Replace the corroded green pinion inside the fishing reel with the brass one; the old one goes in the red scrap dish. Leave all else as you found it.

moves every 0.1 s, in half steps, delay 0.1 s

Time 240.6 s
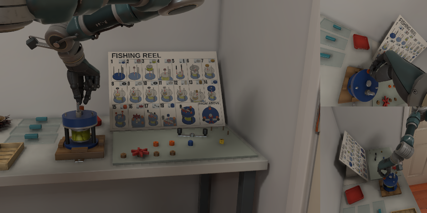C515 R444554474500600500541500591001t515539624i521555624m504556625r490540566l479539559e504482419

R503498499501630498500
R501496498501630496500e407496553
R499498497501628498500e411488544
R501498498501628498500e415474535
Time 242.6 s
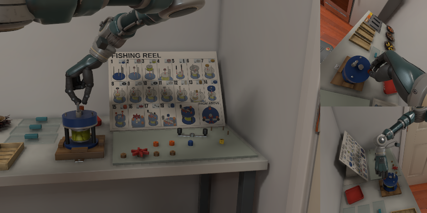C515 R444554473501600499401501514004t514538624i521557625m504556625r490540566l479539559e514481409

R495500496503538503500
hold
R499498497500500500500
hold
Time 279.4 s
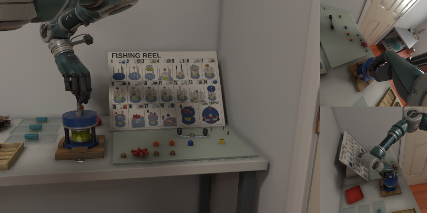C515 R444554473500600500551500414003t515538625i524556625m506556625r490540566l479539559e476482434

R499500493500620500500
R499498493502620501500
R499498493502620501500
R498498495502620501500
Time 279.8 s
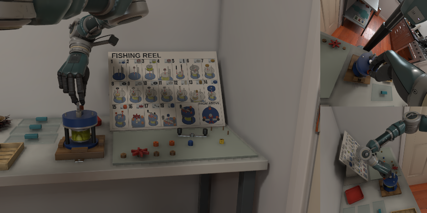C515 R444554473500600500470500405003t515538625i524556625m506556625r490540566l479539559e486487430

R498500495502620501500
R496500494502620501500
R496500494502620501500
R495498496502620501500e585486429
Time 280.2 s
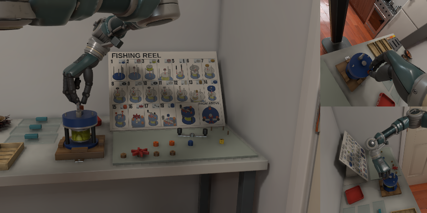C515 R444554473501600499413500450003t515538625i524556625m506556625r490540566l479539559e500487422

R495498496503614499500
R495498496504602500500
R495498496504586501500
R495498496503552503500
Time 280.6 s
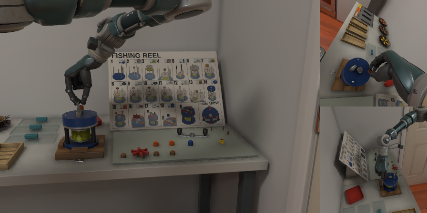C515 R444554473501600500405501530003t515538625i524556625m506556625r490540566l479539559e516482407

R494498498501520503500
hold
hold
Ri497501500m498500500
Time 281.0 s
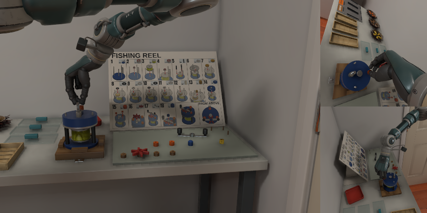C515 R443554473500600500408500539003t515538625i524556625m506556625r490540566l479539559e516482406

hold
hold
hold
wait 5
R501510496
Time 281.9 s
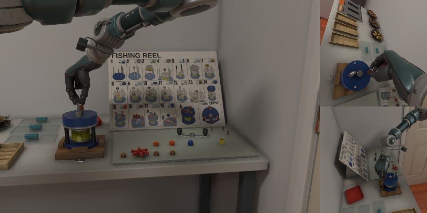C515 R443554473500600500408500538004t515538625i521557625m504556625r490540566l479539559e517482406

R503520497501498498500
R503516497501480498500
R501512496499456497500m500501501
R503510497496424499500m500502502
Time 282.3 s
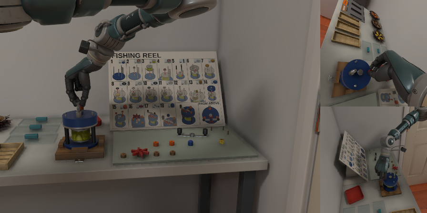C515 R444555473500600501403500525003t515538625i521557625m504554624r490540566l479539559e515484408

R503510497496400499500m500504504e448524554
R501510496498382499500t500501500m500506505e427518568
R502508494498376499500t500501499m499507505
R502510494498372499500m499511506
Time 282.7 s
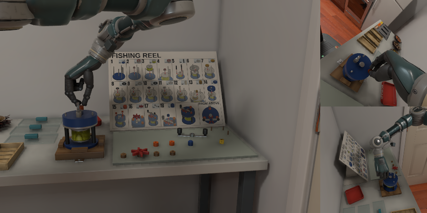C515 R444556473500600501412500452001t515538624i521557625m504552624r490540566l479539559e502487420

R502508494499372497500m499515506
R500508496497372497500t500499501m499519507
R500508496497372497500m499520507
R500508496497372497500m499520507e420492532
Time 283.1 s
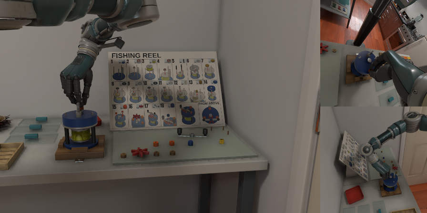C515 R445556474499600501481501402002t515538625i521557626m504552624r490540566l479539559e484488431

R500508494497372497500m499520507e438474520
R500508494497372497500m499520507e451464515
R502508494497372497500m499520507e472464506
R501508496499372497500m499520507
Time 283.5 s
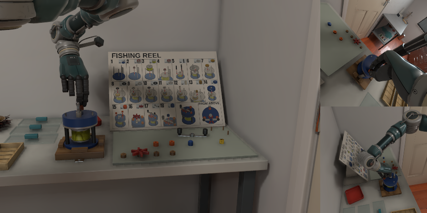C515 R444556474499600500564501423003t515538625i521557626m504554624r490540566l479539559e475481434

R501508496499372497500m498520507
R503508497499372497500
R503510497497372497500
R503510497499372497500m499517506
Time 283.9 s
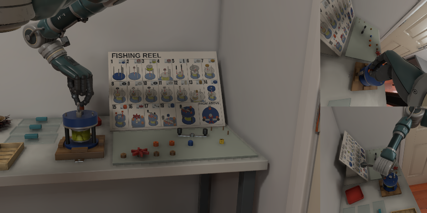C515 R444555474500600500600500500004t515538625i521557626m504556625r490540566l479539559e480474431

R503510497498372499500m500516506
R501510496498372499500m500505502e589500456
R499506493498372499500t499501499m501489497e605522443
R497506492500372500500m501487496
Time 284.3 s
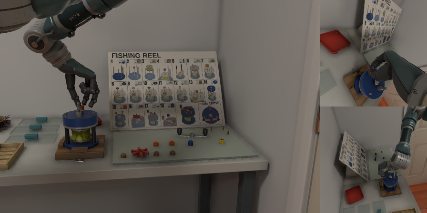C515 R444556474500600499563501578008t517539624i521557626m503566629r490540566l479539559e497473422

R499506491500374500500t496499499m501490496
R501506492500382500500t495497500
R500504494500392500500t493495501m500498499
R502504494502410501500t491493502m500498499
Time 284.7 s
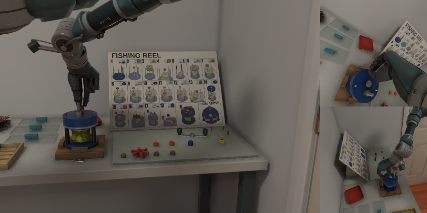C515 R444556474500600499495501600002t517540623i521557626m504557626r490540566l479539559e510475412

R501504496502442501500t492492502m499498499
R501502496502474501500t494492502
R497494497500492500500t499499501e507508494
R498490495t504504500i499498499m500501500e507510494
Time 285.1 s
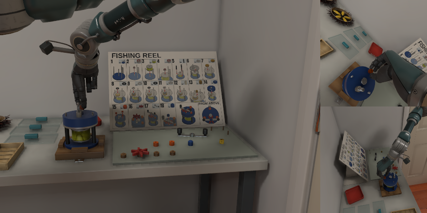C515 R444556473500600500461500592009t508532625i521557626m503555625r490540566l479539559e516476406

R499492497t506506499
R499496497i500499500
Rt503502499i501501500
R497498497
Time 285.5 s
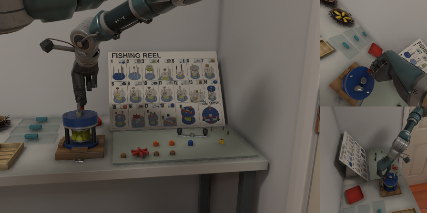C515 R444555473500600500461500592003t514538624i521556625m503556625r490540566l479539559e516476405

R497498497500508500500t501495500i503504500m502505500e499510502
R499498497500540500500t500493500i502506500m503507500e500522506
R501500498500570500500
R501498498503586499500
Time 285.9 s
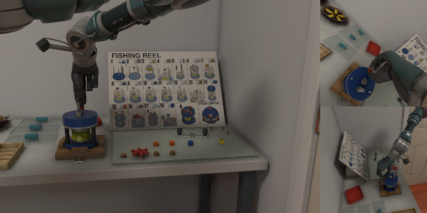C515 R445555473500600499485501599015t515532624i523561625m506562625r490540566l479539559e515479407

R498498499503588499500
R496498499501588498500
R498500499501578498500e443494550
R498498499501548498500
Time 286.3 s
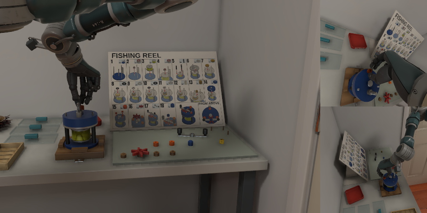C515 R444555473500600500543500590017t515531624i523562625m506563625r490540566l479539559e505479417

R499498497
hold
hold
hold
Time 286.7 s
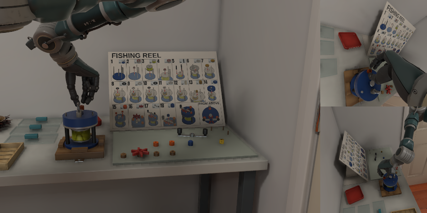C515 R445555473500600500550500587017t515531624i523562625m506563625r490540566l479539559e504479418

hold
hold
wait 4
R497506497
R496512494
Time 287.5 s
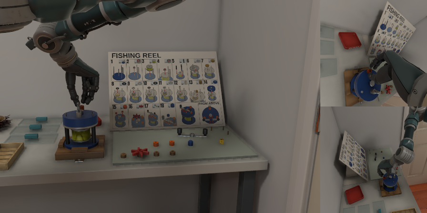C515 R445555473500600500549500587017t515531624i523562625m506563625r490540566l479539559e503479419

R496516494
R497512497
hold
hold
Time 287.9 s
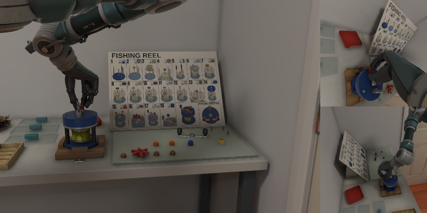C515 R444558473500600500550500587017t515531624i523562625m506563625r490540566l479539559e503480419

R497500497
hold
Rt500503500i500499500m500498500
Rt500505500i500497500m500496500
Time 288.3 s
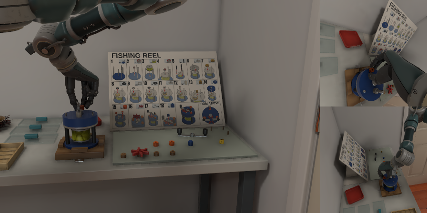C515 R444558473500600500550500587016t515532624i523562625m506562625r490540566l479539559e503480419

Rm500496500
Rt500504500i500497500m500496500
Rt500501500i500501500m499500500
Rt501505498i500499499m500498499r500500498l500500499
Rt501507497i500497499r500500497l500500497
Rt501506498m500497499r500500497
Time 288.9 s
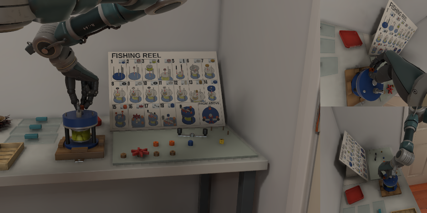C515 R444558473500600500549500587009t515536624i524560625m507559625r490540564l479539557e503480419

Rt500504499i500498500m500498499r500500497l501500497
Rr500500497l500501498
hold
Rr500501498l500501499
hold
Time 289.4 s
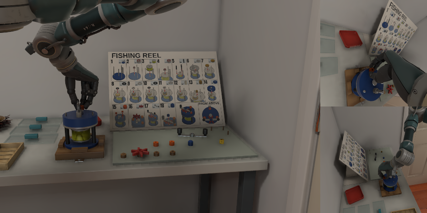C515 R444558473500600500549500587009t515536624i524560625m507559625r490541560l478540554e503480419

R499498497500496500500
R499498497500470500500
R499498497500440500500
R499498497500424500500
R499496497500422500500
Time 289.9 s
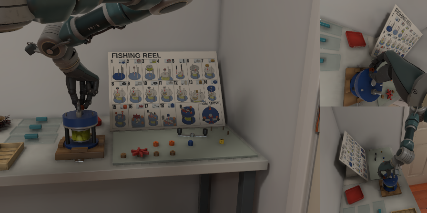C515 R444558473501600500525500597009t516536624i524560625m506559625r490541560l479541554e510480413

R498494499500432500500
R498492499499442502500
R497492497499450502500i499496499e521492474
R497492497502454501500e515488480
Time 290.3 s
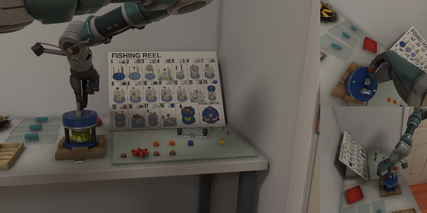C515 R445557473500600500479501598009t515536624i524561625m506558625r490541560l479541554e516480406

R497492497502470501500e506492490
R499496497i499498499e505498493
Rm500498500e503504497
Ri500501500m500499500
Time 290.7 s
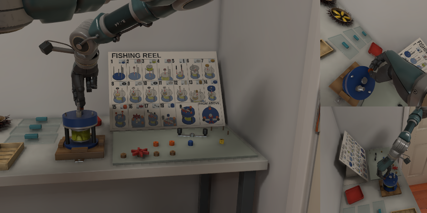C515 R444556473500600500462500593005t515539623i523558624m506558624r490541560l479541554e517479405

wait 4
R499502497
hold
hold
hold
Rr500500501l500500501
Rt500498500i500501500m500501500r500500502l501499502
Rt500495501i500502501m500503500r500498503l500499504
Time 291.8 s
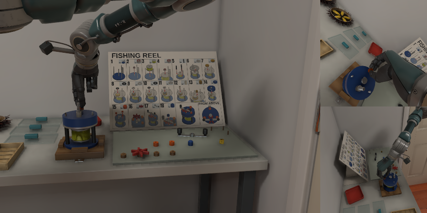C515 R444556473500600500463500593005t515539623i523559625m506558625r490541560l478541554e517479405

Rt500494502m500503501r500498503l500499504
Rt500494502i501502501r500499503
Rt500497500
R497498497r500501501
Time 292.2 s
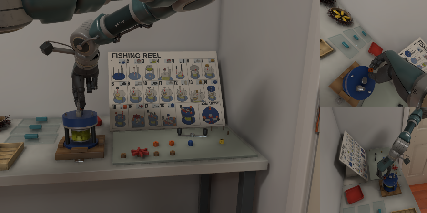C515 R445556473500600500463500593014t515532625i524561626m507561626r490539565l478539559e517479405

R494494498r500501501
R493490497
R494486498
R497488497
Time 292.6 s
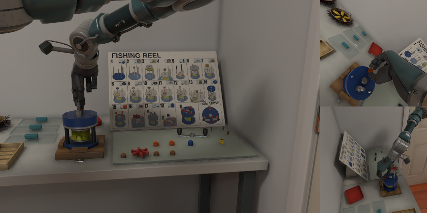C515 R444555473500600500463500593015t515532624i524562626m507561626r490540566l478539559e517479405

hold
hold
hold
R496498499498540499500t500504501i500494500m500495500e493526512
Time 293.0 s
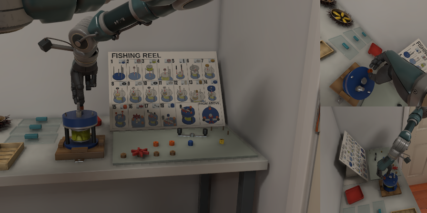C515 R444554473500600500463500593015t515532624i524562626m507561626r490540566l478539559e517478405

R496498499499580497500
R496498500501608498500t500505500
R497496503503616499500i499499499
R499498502503622499500
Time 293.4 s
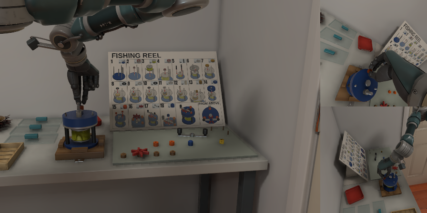C515 R444554473500600499527501596004t515537625i524556626m506556626r490540566l478539559e509482414

R500498500501622498500e414502569
R501498498501622498500t500501500
R501498498501622496500e414510554
R501500496501622496500e410482546
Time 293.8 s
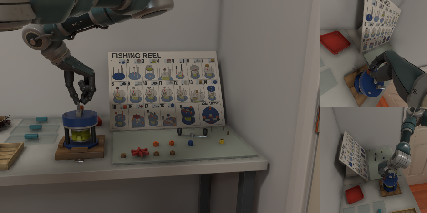C515 R444554474499600500585501553004t515537625i523556625m506556626r490540566l478539559e496483424

R501498496501622498500e412460538
R501494498501622498500e424468528
R501496496500622500500e441484519
R500498496502620501500
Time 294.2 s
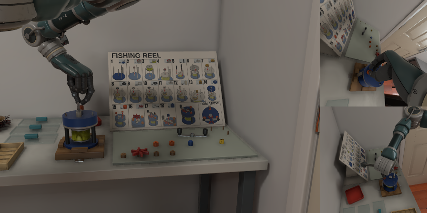C515 R444554473500600500592500461003t515538625i523556625m506556626r490540566l478539559e477478433

R500498496502620501500
R500498496500620500500
R500500496500620500500
R498500495502620501500e532518489
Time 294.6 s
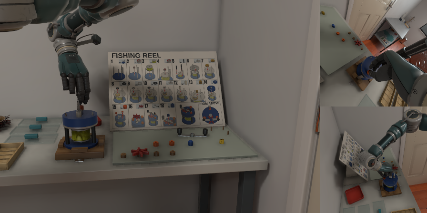C515 R444554473500600500532500405003t515538625i523556625m506556626r490540566l478539559e477483433

R499500493502620501500
R499498493502620501500
R499500493500620500500
R498500495502620501500
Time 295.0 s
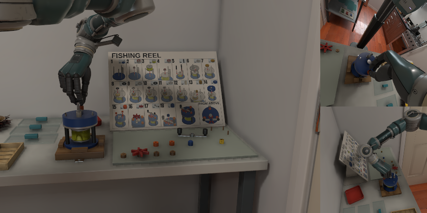C515 R444554473501600500451500413003t515538625i523556625m506556626r490540566l478539559e490485428

R496500494502620501500
R495498496502622501500
R495498496502620501500
R495498496504612501500
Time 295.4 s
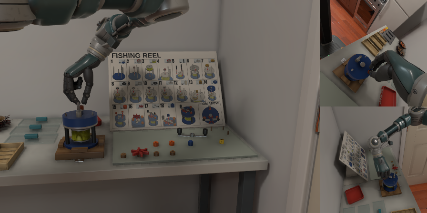C515 R444554473501600499402501480003t515538625i523556625m506556626r490540566l478539559e508484415

R495498496504602500500
R495498496504586501500
R493498495502552501500
R495498496502520501500
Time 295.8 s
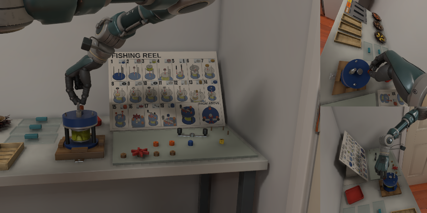C515 R444554473500600500407500537003t515538625i523556625m506556626r490540566l478539559e516480406

R497500497500504500500
R499500497
Ri498501501m498500500
hold
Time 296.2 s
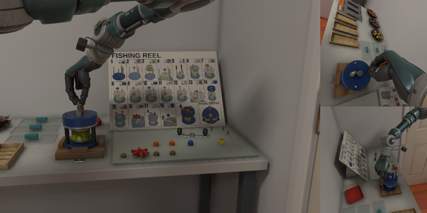C515 R444554473500600500408500539004t515538625i523557625m506556626r490540566l478539559e516480406

Ri498500500
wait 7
R499508497
R501518498500496500500
R501516498500478500500
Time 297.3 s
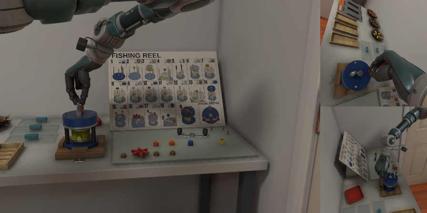C515 R444555473500600500408500539004t515538625i521557625m505556625r490540566l478539559e516480407

R503512499501456498500m499500501
R503510497499426497500m498502502
R503510497499400497500m498503503
R503510499498382499500m499505504
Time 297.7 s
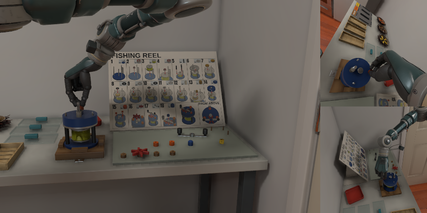C515 R444555473501600501400501502002t515538625i521557625m503554624r490540566l478539559e510485413

R503508499498376499500m500507505e409514576
R501508496498374499500t499500499m501510506
R501508496499372497500m502514506
R500508494497372497500m503517507
